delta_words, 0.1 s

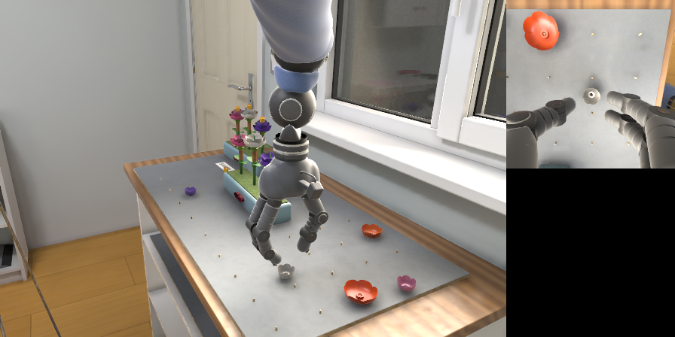R 64 392 641, 0 100 1, -92 1 -40, 44, tips 0 -34 177, 15 32 178, -15 32 178. Base. Camera 469, 0 35 94, 100 0 0

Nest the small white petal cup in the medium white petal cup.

R down 17 open 1t500499500i500500500m500500500 B500500500
